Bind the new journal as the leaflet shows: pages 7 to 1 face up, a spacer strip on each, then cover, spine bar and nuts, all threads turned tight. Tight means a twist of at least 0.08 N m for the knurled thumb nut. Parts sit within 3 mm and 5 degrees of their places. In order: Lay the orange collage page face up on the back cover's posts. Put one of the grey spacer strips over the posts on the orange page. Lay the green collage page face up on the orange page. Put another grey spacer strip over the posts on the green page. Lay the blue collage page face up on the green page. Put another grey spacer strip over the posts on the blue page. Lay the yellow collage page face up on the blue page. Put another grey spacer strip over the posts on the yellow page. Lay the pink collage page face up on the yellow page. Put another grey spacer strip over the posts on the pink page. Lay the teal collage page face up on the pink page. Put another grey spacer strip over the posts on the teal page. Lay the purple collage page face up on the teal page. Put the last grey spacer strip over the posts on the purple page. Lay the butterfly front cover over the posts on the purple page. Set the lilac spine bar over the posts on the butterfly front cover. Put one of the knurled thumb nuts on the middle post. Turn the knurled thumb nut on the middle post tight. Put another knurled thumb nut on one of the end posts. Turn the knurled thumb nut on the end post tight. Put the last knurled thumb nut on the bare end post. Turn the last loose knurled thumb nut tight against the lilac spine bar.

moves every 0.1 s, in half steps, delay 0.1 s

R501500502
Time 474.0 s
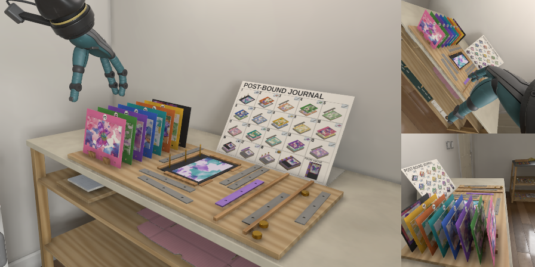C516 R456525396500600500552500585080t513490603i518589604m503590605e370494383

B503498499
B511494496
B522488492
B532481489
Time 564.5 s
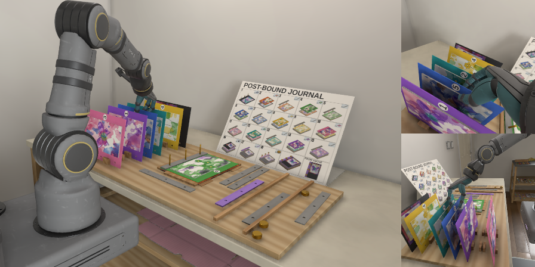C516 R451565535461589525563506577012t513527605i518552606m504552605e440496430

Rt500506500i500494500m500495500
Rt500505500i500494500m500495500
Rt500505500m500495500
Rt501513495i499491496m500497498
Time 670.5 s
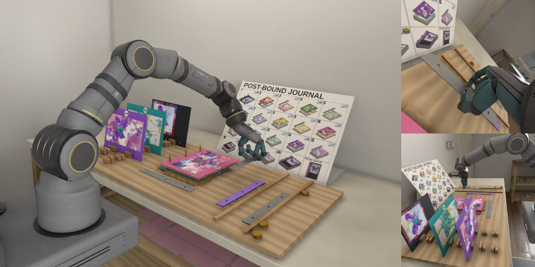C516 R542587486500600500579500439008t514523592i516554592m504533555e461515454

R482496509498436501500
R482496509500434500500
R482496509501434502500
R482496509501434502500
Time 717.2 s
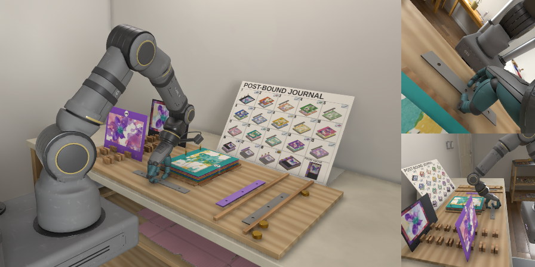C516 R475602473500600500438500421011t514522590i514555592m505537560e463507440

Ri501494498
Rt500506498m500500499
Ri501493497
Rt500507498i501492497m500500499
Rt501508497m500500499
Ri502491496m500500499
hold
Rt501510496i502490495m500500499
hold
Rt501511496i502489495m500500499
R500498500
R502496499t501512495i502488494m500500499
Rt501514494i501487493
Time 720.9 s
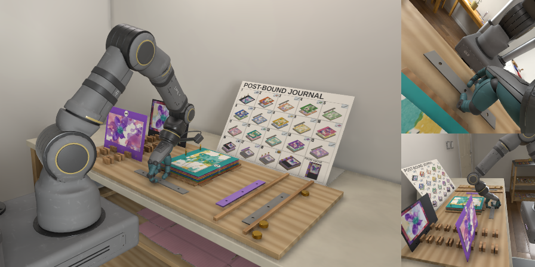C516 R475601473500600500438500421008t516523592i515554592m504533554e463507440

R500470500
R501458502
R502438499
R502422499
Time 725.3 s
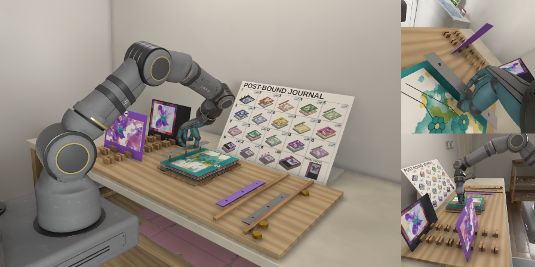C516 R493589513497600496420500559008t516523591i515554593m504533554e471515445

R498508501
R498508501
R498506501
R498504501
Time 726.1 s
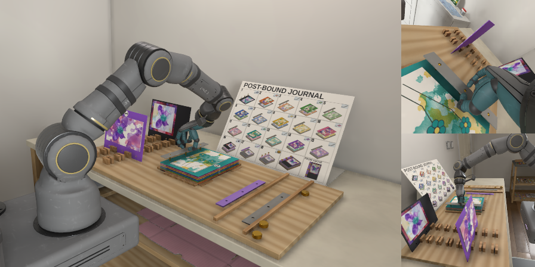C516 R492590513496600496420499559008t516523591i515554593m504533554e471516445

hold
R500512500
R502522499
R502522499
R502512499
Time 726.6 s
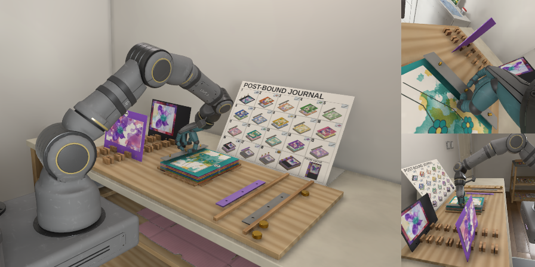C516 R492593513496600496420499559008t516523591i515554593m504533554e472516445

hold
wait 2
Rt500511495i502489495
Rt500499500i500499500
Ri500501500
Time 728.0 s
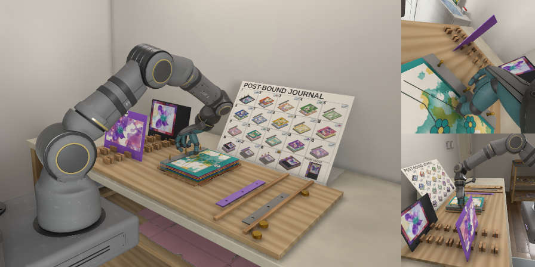C516 R493594513496600496420499559017t514518591i514561592m505535559e472517446

R500482500
R500466500
R502448499
R502432499
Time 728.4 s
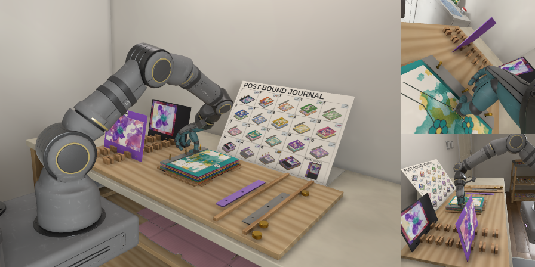C516 R492592513496600496420499559018t514518591i514561592m505536562e472516445

R501418497
R499424498
R499448498
hold
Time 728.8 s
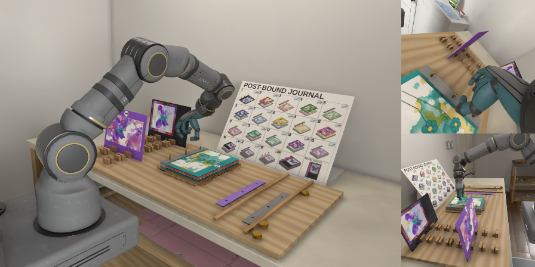C516 R493580513497600496420500559018t514518591i514561592m505536562e469513443

hold
hold
hold
hold
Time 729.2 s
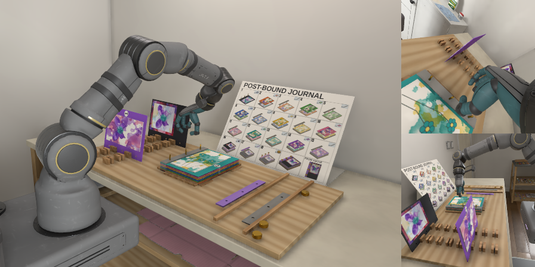C516 R492577513497600496420499559018t514518591i514561592m505536562e469512443

Rt500499503i500503504m500500504
Rt500491510i500512511m499503518
Rt500480513i502522512m498521535
Rt501475509i503521508m499541537
Rt499480503i504515501m499548523
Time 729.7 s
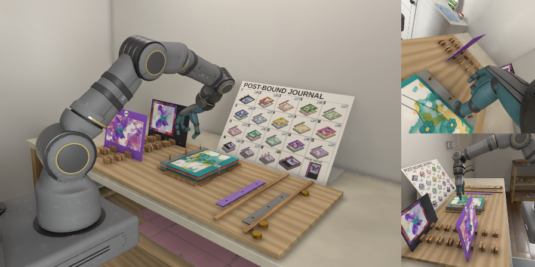C516 R492577513496600496420499559045t514504603i515579604m504546590e469512443

Rt498490499m500531507
Rm500517500
Rt499499500m500507500
hold
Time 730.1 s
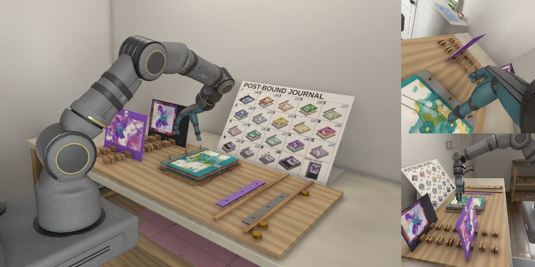C516 R492577513496600496420499559080t513490603i518589604m503587605e469512443

hold
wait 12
R498496501500502500500t500503501i500499501
R483482506499520506500t500510501i500490501m500494500
R464466511498540511500t500516501i500485501m500488500
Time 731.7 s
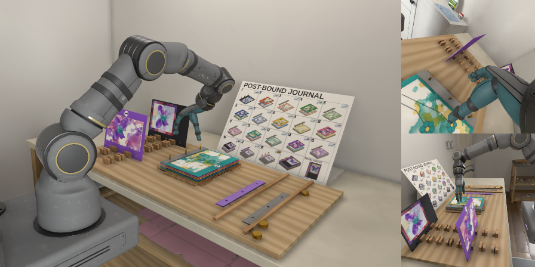C516 R492577513496600496420499560080t513490603i518589604m503590605e469512443

R449454514496556517500i500487500m500488500
R441448516496562519500t500511500i500490500m500488500
R440448517496564519500t500512500i500488500m500488500
R440450517496566519500t500513500i500488500m500488500
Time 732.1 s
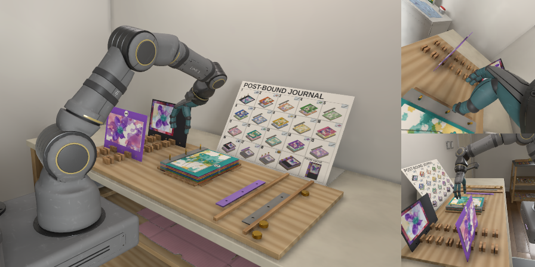C516 R485571515489599496438496578056t513506605i518573605m503576605e462506439

R439452516496566519500t500511500i500488500m500488500
R439454516496566519500t500510500i500489500m500488500
R439456516496564519500t500505500i500495500m500490500
R439460516496564519500t500503500i500496500m500494500
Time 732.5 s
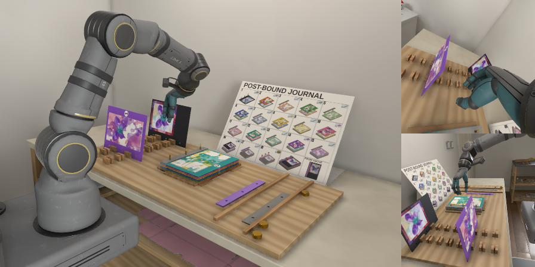C516 R475563518477597500470493595027t513520605i518558606m503561606e452499433

R439464516496564519500t500503499i500497499m500499499
R439468516496566519500t501513496i500490497m500497498
R439474516496566519500t500501500i500499500m500499500
R439478516496566519500t501507498i500496499m500496499
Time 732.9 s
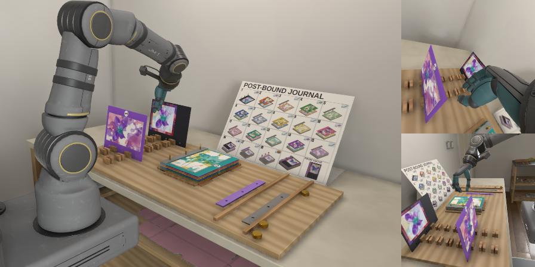C516 R465557521469595507507495600015t513526604i518551604m503555605e441496426

R439482516496566519500t500495502i500505502m500500501
R437486517496566519500i500504501
R430502524496562519500i500504501
R427518530496556517500
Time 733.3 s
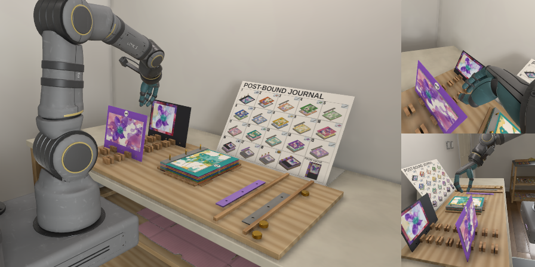C516 R454554524463591517542500591014t513526604i518553605m503553605e433494420

R444520527499540513500
R468514516500522507500
hold
hold
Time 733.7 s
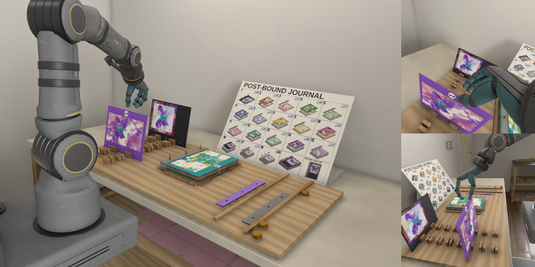C516 R445556528462589525563505577017t513524605i518554605m503554605e431494420

hold
hold
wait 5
R501520497
R500542496
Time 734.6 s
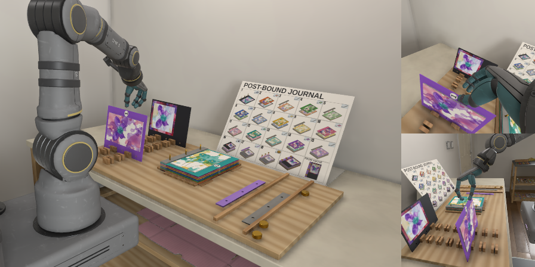C516 R444557528462589525564506577017t513524605i518554605m503554605e431494420

R498550494498500501500
R498544494
R500528496
hold
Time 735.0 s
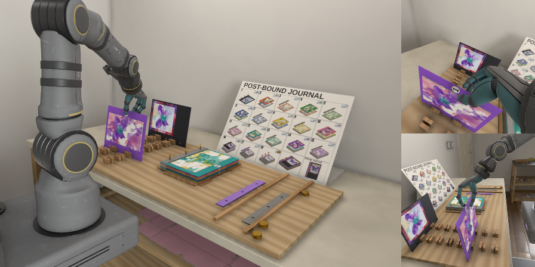C516 R444564527462589525564506577017t513524605i518554605m503554605e432494422

hold
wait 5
R504500500
hold
hold
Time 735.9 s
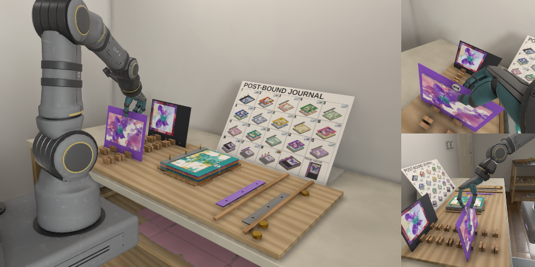C516 R444565527462589525564506577017t513524605i518554605m503554605e433494422

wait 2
Rt500507500i500494500m500495500
hold
Rt500507500i500494500m500495500
Rt500506500i500494500m500495500
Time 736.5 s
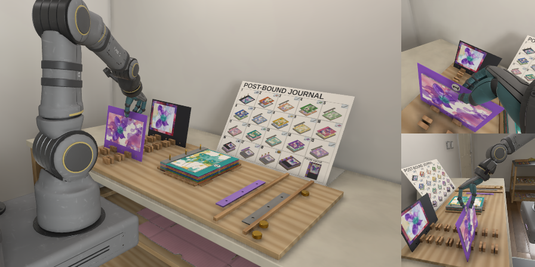C516 R444565527462589525564506577009t513529605i518550606m503550605e433494422

Rt500506500i500494500m500495500
Ri500494500m500495500
Rt500507498i500494498m500498499
Rt502520490i499486493m500495496
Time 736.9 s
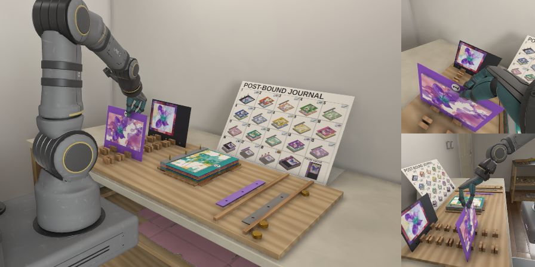C516 R444565527462589525564506577000t513534605i518545606m503545606e433494422

Rt504532481i498480489m501491494
Rt505536477i496480487
Rt504537478i495479488m500491496
Rt504535479i496476486
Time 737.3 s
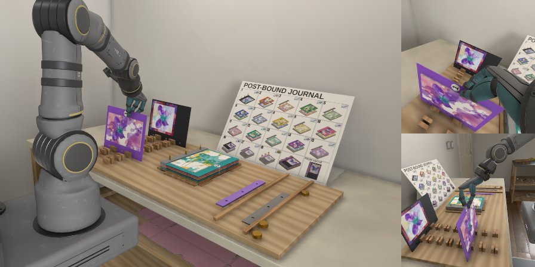C516 R444565527462589525564506577000t514535604i519543606m505543604e433494422

Rm500489495
hold
hold
hold
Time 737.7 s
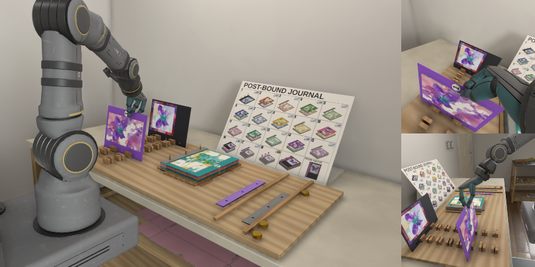C516 R444565527462589525564506577000t513536604i518543606m502543605e433494422

Rt506534479i497476487
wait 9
R504474502
R511448502
R534420490
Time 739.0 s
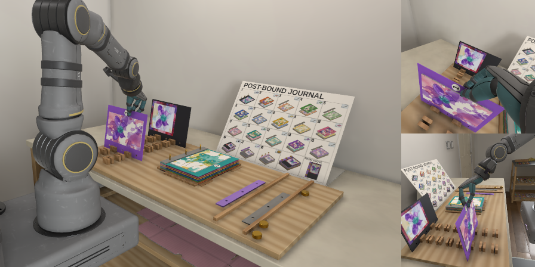C516 R444563527462589525564506577000t513536604i518543606m503544605e433494422

R560406471
R588408448
R604422429
R614444415
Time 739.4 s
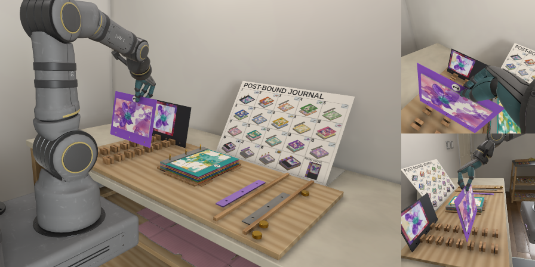C516 R454550522462589525564506576000t513536604i518543606m503544605e430494418

R620464406
R623480402
R625490398
R625498398499504506500
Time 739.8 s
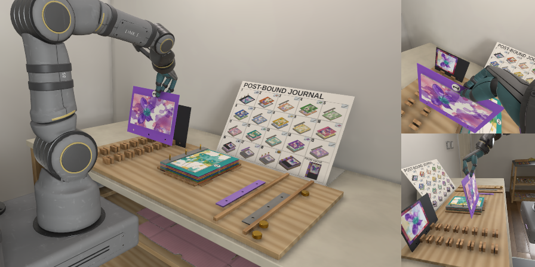C516 R473544508462589525564506577000t513536604i518543606m503544605e428494413

R621504403498510511500
R606516420498522523500
R586526442496532534500
R568534461496540543500
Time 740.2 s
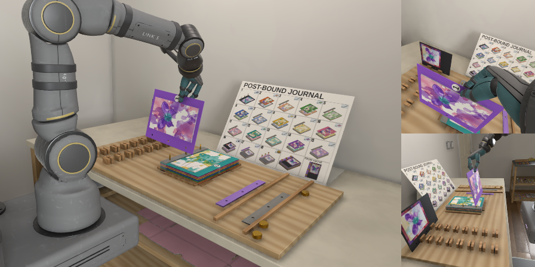C516 R491545493457586528569512572000t513536604i518543606m503544605e431494414

R556538473494544547500
R551538476495548548500
R548540479494548547500
R548538479494548547500
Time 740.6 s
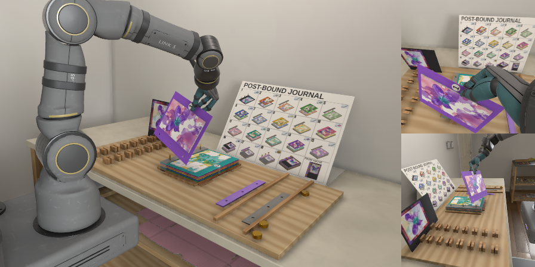C516 R499550488444574538578532553000t513536604i518543606m503544605e438494418

R546540480495546548500
R544540479495546548500
R545540478495546548500
R544538479495546548500
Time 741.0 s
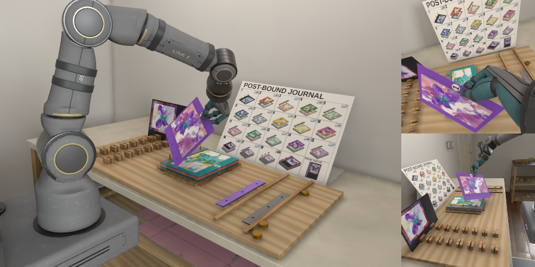C516 R506556486438559551578555532000t513536604i518543606m503544605e445495421

R544538479495548548500
R544538479495548548500
R542540480494546547500
R542544480496546545500
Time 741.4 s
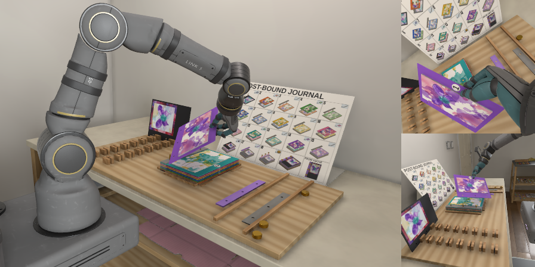C516 R513562483439544566565575511000t513536604i518543606m503544605e452498424

R539550480495546548500
R536558482495548548500
R537566483495548548500
R532578487495548548500
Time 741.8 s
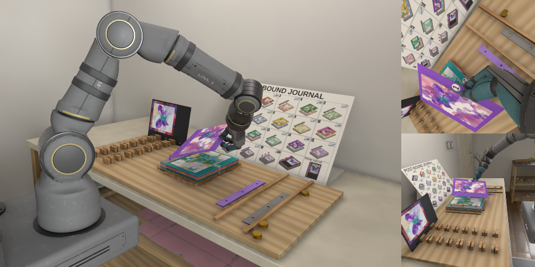C516 R520570480448530580544590494000t513536604i518543606m503544605e459501427

R528582489496544545500
R519564493497532533500
R511536495
hold
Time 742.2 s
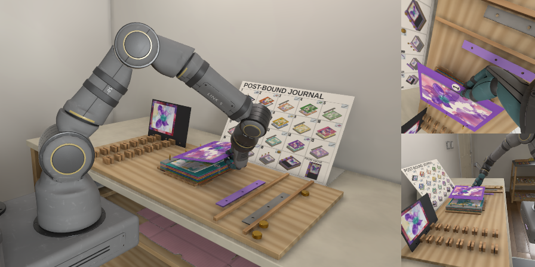C516 R525581479461522590520597485000t513536604i518543606m503544605e467506429

hold
hold
hold
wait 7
R479500516
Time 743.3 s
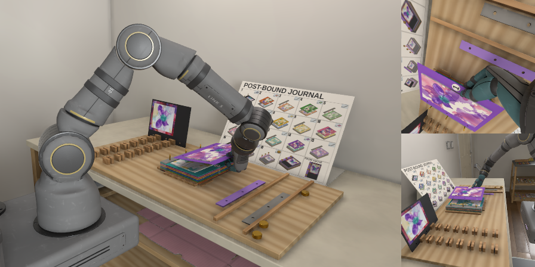C516 R525582479463521590519597485000t513536604i518543606m503544605e468506430

R460502530499498503500
R449504540
R453504537
R460506530
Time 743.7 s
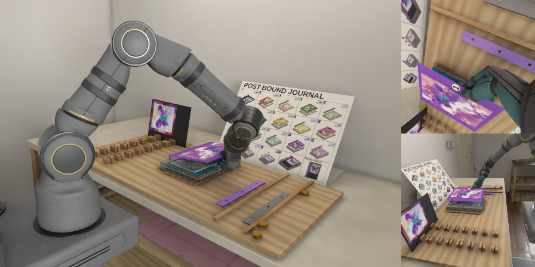C516 R520582482462521590518597485000t513536604i518543606m503544605e466505430

R472504523
R483504514
R493504507
R497506502
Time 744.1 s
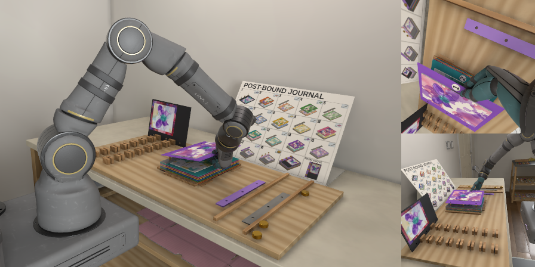C516 R515583486462521590518597485000t513536604i518543606m503544605e463504430

R498510501
R498512501
R499510503
R499508503
